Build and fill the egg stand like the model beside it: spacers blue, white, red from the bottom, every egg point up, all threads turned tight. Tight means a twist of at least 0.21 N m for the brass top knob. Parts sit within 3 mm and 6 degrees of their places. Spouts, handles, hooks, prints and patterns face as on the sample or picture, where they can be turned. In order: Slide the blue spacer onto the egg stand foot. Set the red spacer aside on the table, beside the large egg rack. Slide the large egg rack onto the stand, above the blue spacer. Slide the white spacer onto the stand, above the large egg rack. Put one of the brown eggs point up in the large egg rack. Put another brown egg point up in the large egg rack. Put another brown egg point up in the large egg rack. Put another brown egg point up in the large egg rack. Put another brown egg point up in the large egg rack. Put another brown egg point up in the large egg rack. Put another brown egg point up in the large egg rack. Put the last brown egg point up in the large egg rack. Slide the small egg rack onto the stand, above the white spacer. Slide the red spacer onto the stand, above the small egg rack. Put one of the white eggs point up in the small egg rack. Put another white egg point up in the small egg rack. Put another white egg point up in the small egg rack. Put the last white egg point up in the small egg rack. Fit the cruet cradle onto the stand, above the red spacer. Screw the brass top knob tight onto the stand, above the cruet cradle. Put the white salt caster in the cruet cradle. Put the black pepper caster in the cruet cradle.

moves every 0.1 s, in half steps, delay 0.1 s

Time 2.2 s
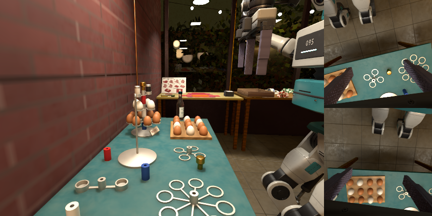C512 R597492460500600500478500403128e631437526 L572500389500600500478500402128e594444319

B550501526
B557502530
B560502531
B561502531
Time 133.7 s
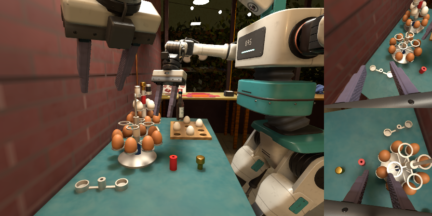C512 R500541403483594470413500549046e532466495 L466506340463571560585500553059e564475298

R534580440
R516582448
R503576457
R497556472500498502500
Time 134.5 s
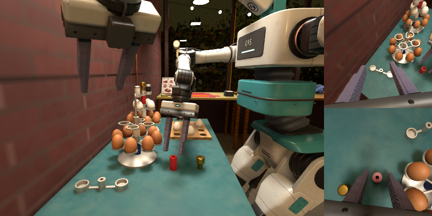C512 R507567386484594470412500547046e531481476 L466506340463571560585500553059e564474298

hold
R498510500
R500524500
R500542500
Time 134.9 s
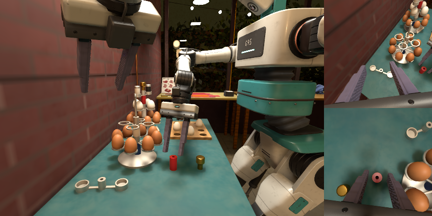C512 R507569386484594470412500547046e531481476 L466506340463571560585500553059e564474298

R500552500
R500546500
R500530500
R500514500
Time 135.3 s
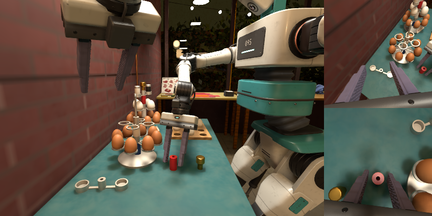C512 R507578386484594470412500547046e532487475 L466506340463571560585500553059e564474298

hold
hold
R500500500500500500460
R500500500500500500460
R500500500500500500460
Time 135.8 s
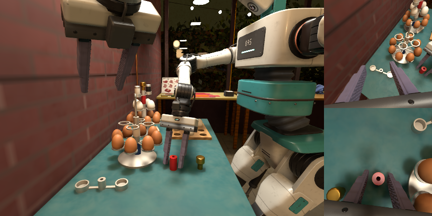C512 R507580386484594470412500547043e532488475 L466506340463571560585500553059e564474298

R500500500500500500468
hold
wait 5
R500486500e498488500
R500470502e494474505
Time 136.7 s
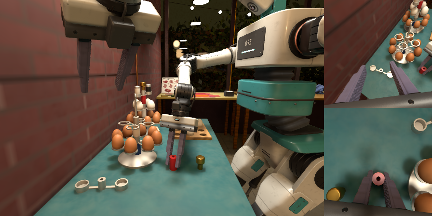C512 R507579386484594470412500547025e532489475 L466506340463571560585500553059e564474298

R499446506
R495424513
R489408523
R485404532500500498500
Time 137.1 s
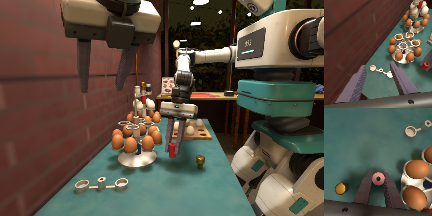C512 R506566388483594470412500547025e531481478 L466506340463571560585500553059e564475298

R482402538
R477404543
R471408544
R467412544
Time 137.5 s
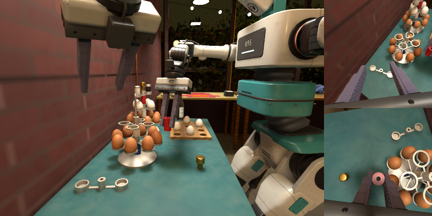C512 R501544397484594469412500547025e531469488 L466506340463571560585500553059e564475298

R463414544
R454414543
R446418540
R439424535
